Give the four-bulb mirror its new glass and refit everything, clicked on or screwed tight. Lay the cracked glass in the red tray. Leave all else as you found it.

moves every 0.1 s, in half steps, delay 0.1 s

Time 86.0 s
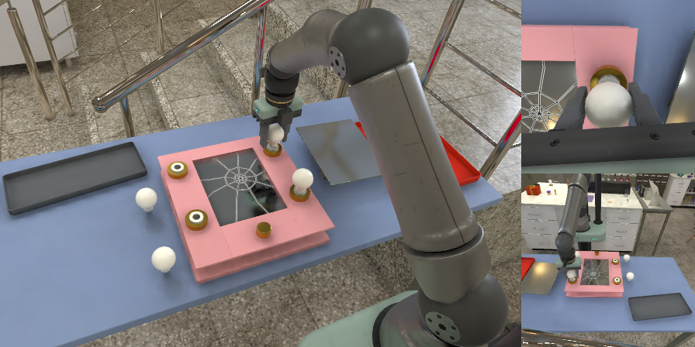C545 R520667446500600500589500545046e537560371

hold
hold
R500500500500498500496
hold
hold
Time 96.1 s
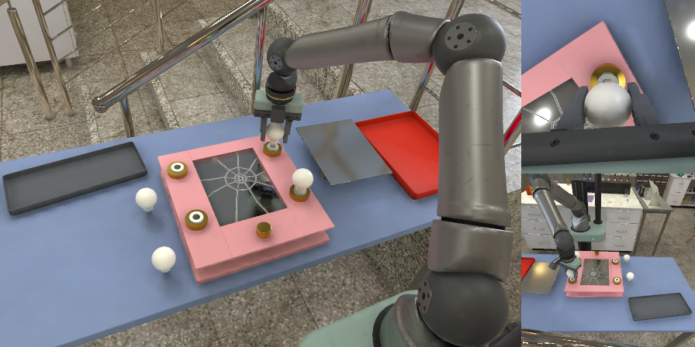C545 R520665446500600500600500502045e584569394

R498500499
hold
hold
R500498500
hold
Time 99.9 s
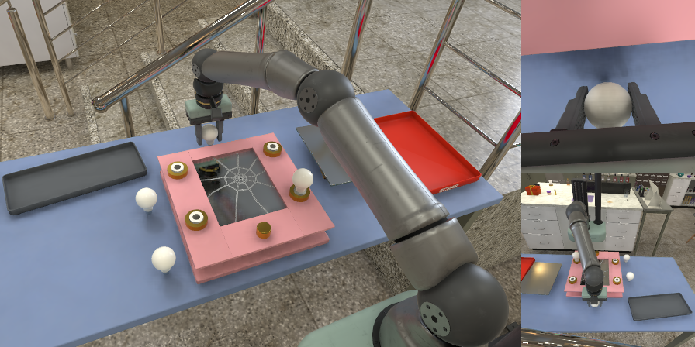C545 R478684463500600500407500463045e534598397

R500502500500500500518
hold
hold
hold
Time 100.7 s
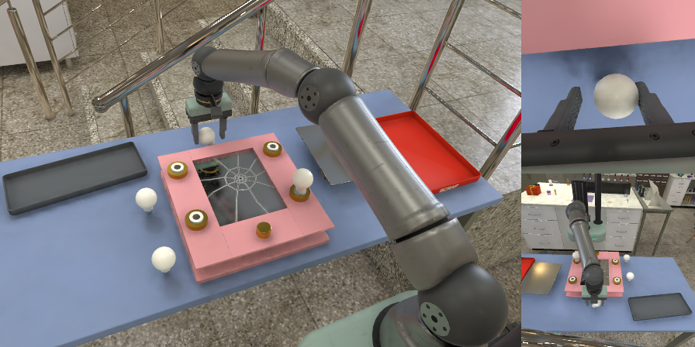C545 R478678463500600500407500463063e535595397

R503428499500506500500
R508416491500526500500
R519404482500550500500
R540414463500574500500
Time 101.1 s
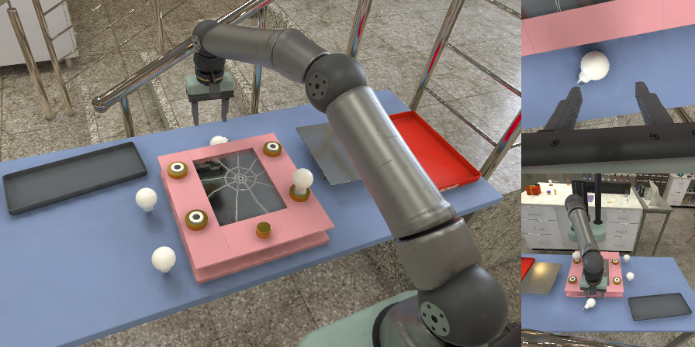C545 R480660461500600500402500482063e537584392

R558434446500592500500e547392451
R571462435500600500500
R579484427498602499500
R581496423498600499500
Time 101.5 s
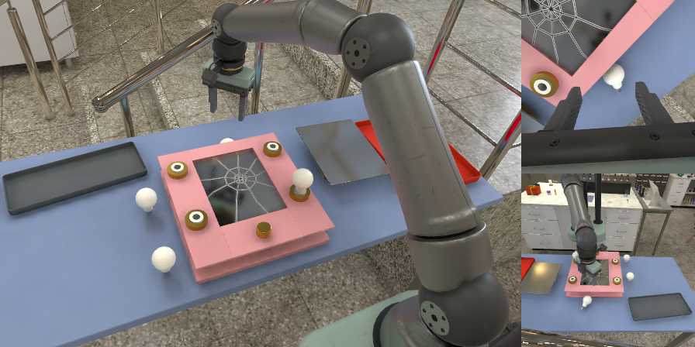C545 R494651447500600500415500552063e547562379

R581498423500600500500
R582500424500600500500
R582502424498600499500
R581502423498600499500
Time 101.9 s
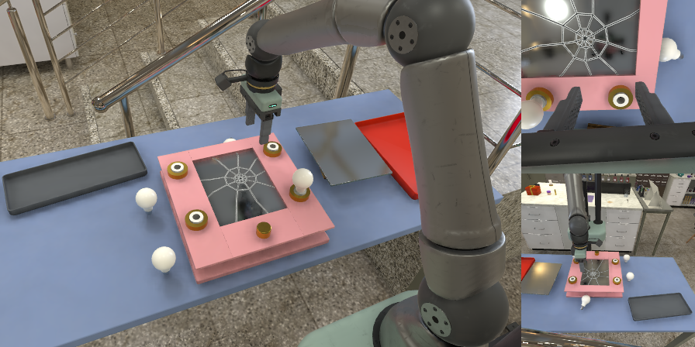C545 R512650430500600500474500597063e553547363

R581500423498600499500
R580500425500600500500
R576502430500596500500
R558506445498574499500
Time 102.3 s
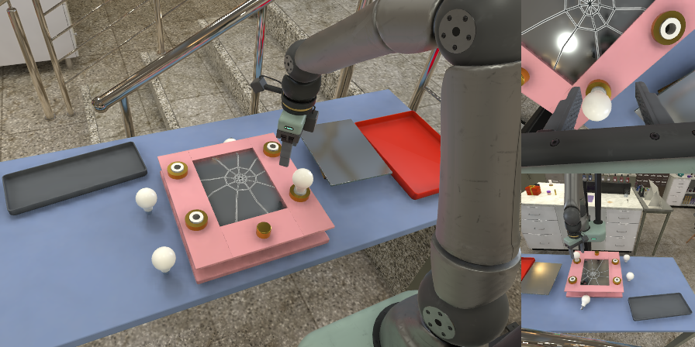C545 R530651414500600501547500588063e561539347

R540508463498548499500
R519508482498524499500
hold
hold
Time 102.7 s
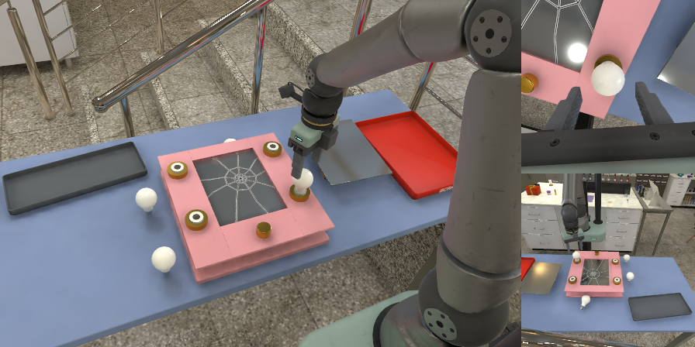C545 R535652409500600500566500575063e563537344

hold
R500520500501532498500
R499542502501560498500
R497552501500544500500
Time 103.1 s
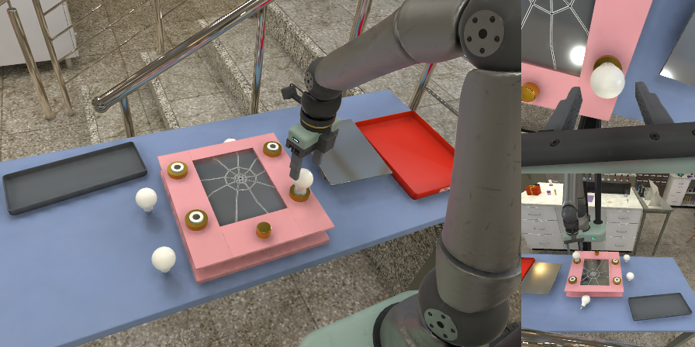C545 R535656409500600500581500558063e561538346

R500550500502516501500
R501546498
R500542500500500500479
R500524500
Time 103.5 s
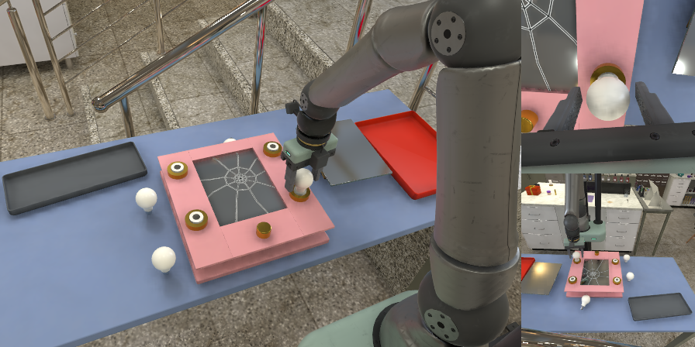C545 R535667409500600500585500552048e556541352

R500508500
hold
R500506500500492500500
R500506500500450500496
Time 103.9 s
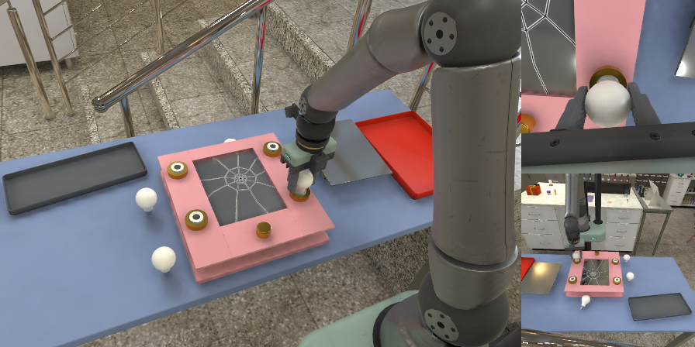C545 R535667409500600500585500553046e556541352

R500506500500406500500
R500506500500386500500
R500506500500382500500
R500506500498382499500
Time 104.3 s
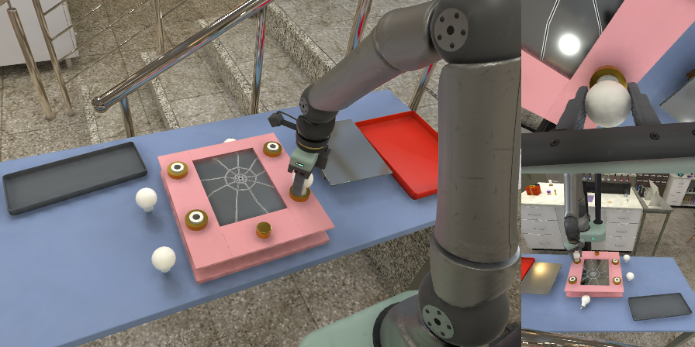C545 R535667409500600500534500594046e559541353

R500504500499382497500
R500504500500382500500
R500504500500382500500
R500504500501382498500
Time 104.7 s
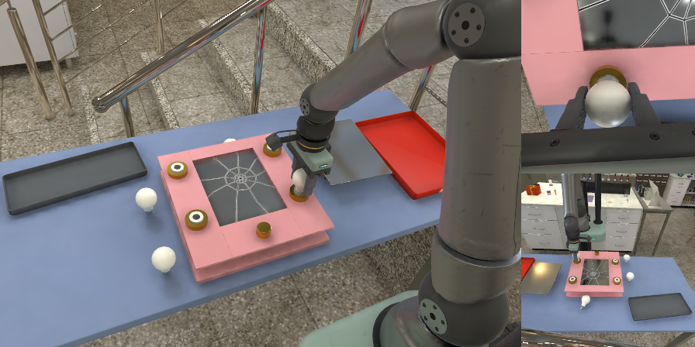C545 R535667409500600500440500580046e564541356

R500504500498382499500
R500504500498382499500
R500504500501382498500
R500504500501382498500
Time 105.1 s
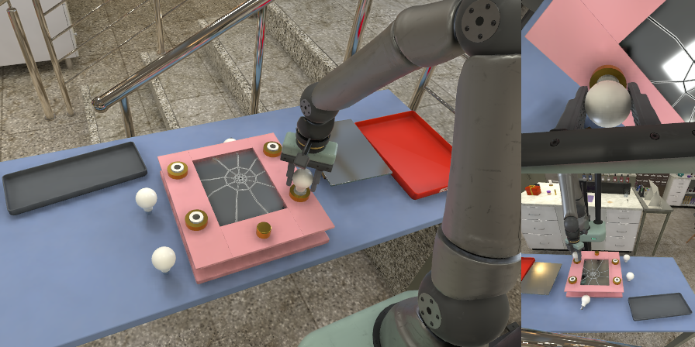C545 R535667409500600500400500505046e569541358

R500504500499382497500
R500504500499382497500
R500504500501382498500
R500504500501382498500e529508519
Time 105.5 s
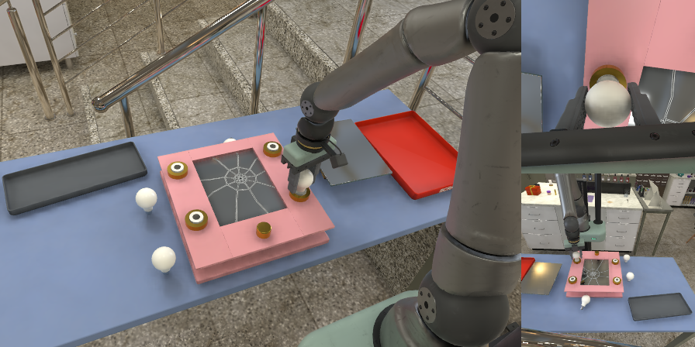C545 R535667409500600500433500426046e573542360

R500504500501382498500
R500504500501382498500
R500504500501382498500
R500504500501382498500
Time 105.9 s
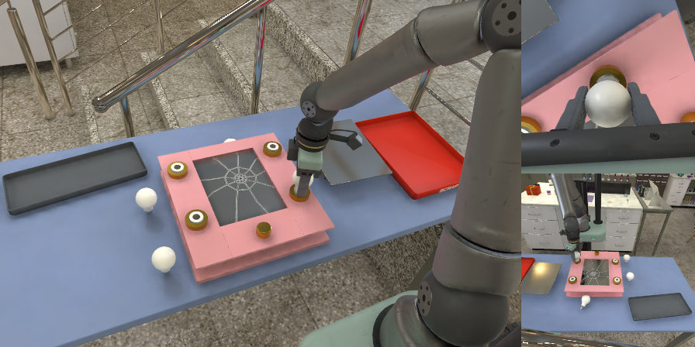C545 R535667409500600500503500400046e578543363

R500504500501382498500
R500504500500382500500
R500504500500382500500e541518526
R500504500500382500500
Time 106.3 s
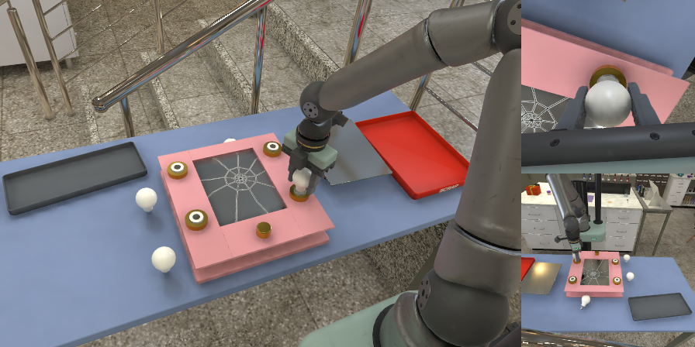C545 R535666409500600500585500447046e587546368

R500504500500386500500
R500504500500414500500
R500504500500446500514
R500504500500472500500
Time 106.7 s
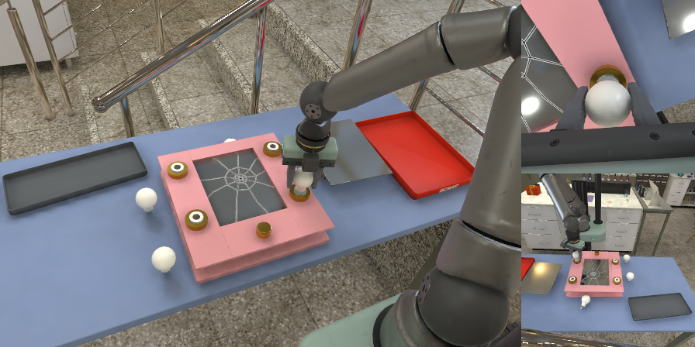C545 R535666409500600500600500505046e593549372

hold
hold
R500498500500508500500
R500500500500548500500
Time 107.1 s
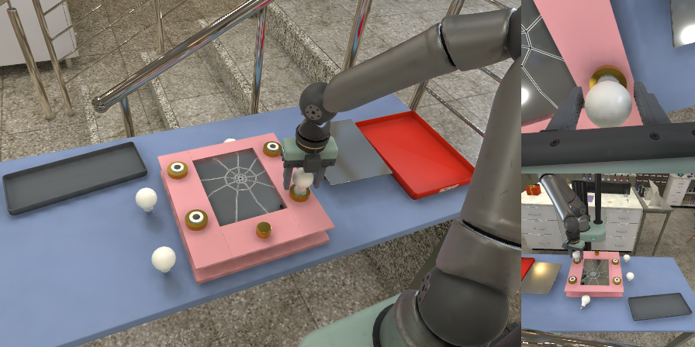C545 R535667409500600500599500510060e594550373

R500500500500592500500
R500500500500612500500
R500500500500614500500
R500500500500614500500
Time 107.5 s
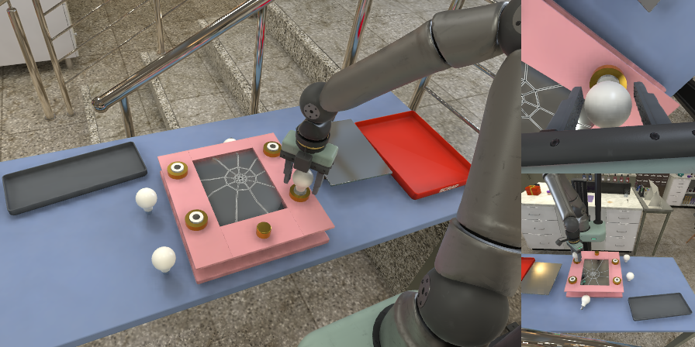C545 R535667409500600500578500438060e586546368

R500500500501616498500e469488480
R500500500501616498500
R502500501500614500500
R500500500502614501500
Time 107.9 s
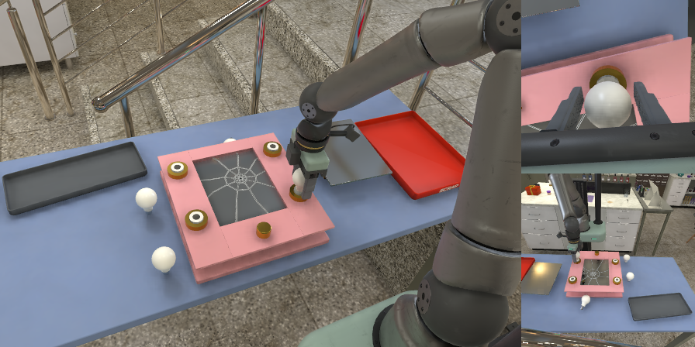C545 R535667409500600500513500401060e581544365

R500500500500616500500
R500500500500616500500
R500500500500616500500
R500500500500614500500
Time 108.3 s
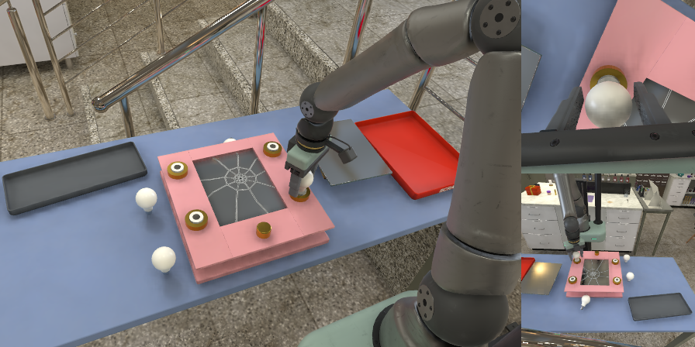C545 R535667409500600500424500435060e573542360

R500500500500614500500
R500500500500616500500
R500500500500616500500
R500500500502614501500
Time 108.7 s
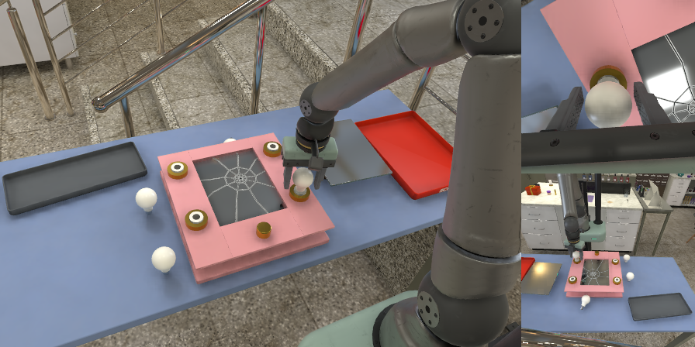C545 R535667409500600500400500506060e569541358

R500500500502614501500
R500500500500616500500e484498496
R500502500500616500500
R500502500500616500500
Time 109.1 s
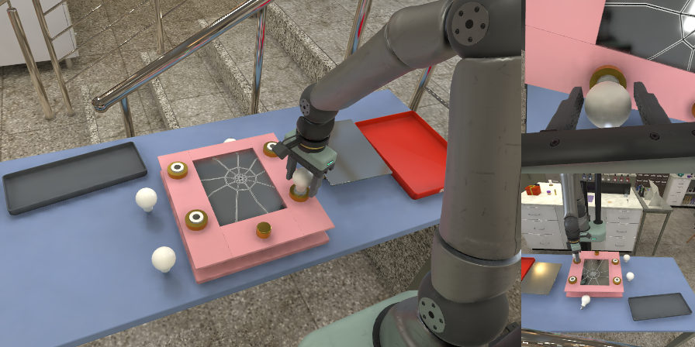C545 R535667409500600500441500580060e564541356

R500500500500614500500
R500500500500614500500
R500500500500616500500
R500500500500616500500
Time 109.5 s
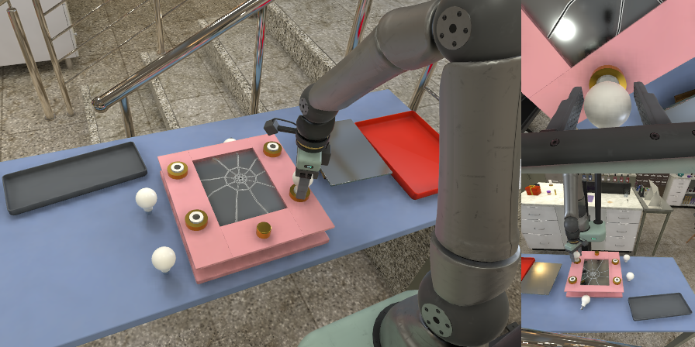C545 R535667409500600500534500594060e558541353

R500500500500610500500
R500500500500584500500
R500500500502552501483
R500500500502526501500
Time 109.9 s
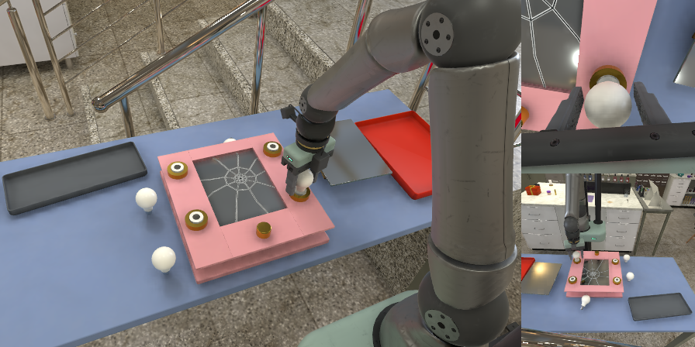C545 R535667409500600500582500558057e555541352

hold
hold
R500500500500498500496
hold
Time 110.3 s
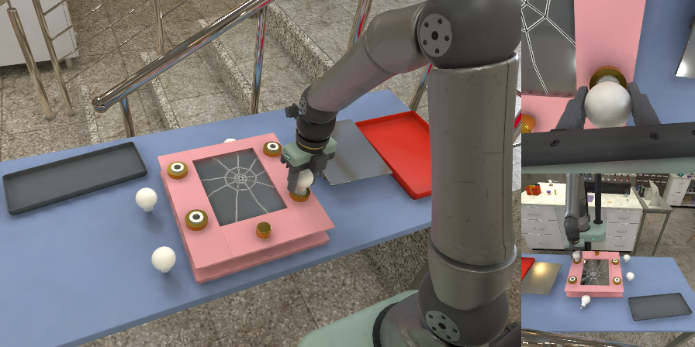C545 R535667409500600500585500552045e555541351

hold
R500500500500452500500
R500500500498402499500
R500500500498386499500
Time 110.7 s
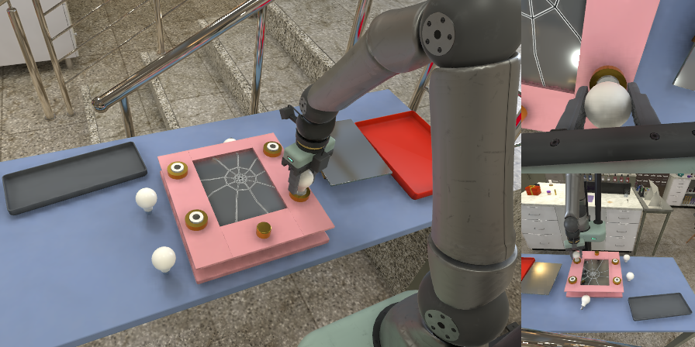C545 R535667409500600500561500579045e557541352

R500500500500384500500
R500500500500384500500
R500500500500384500500
R500500500500384500500
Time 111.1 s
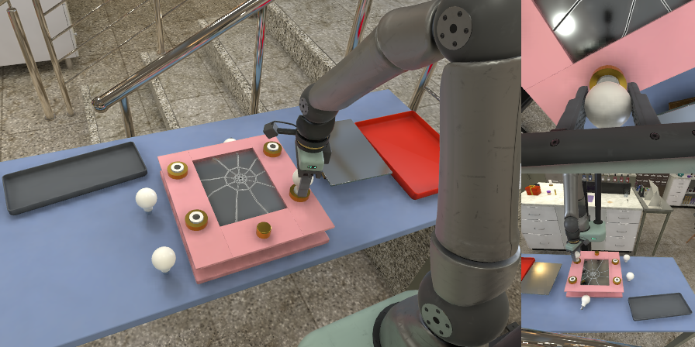C545 R535667409500600500489500599045e560541354

R500500500501384498500
R500498500500384500500
R500498500500386500500
R500498500500384500500
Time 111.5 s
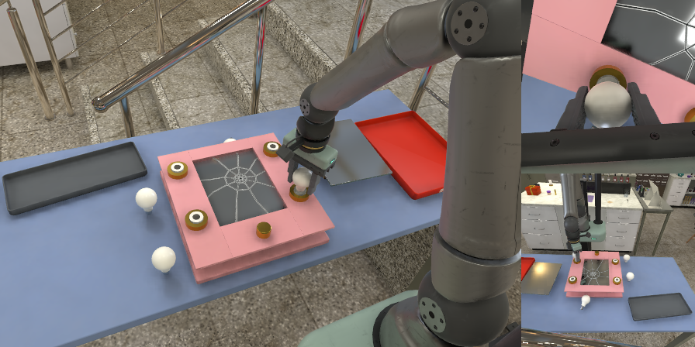C545 R535667409500600500411500546045e565541356

R500498500498384499500
R500498500501384498500e527504514
R500498500501386498500
R500498500499384497500
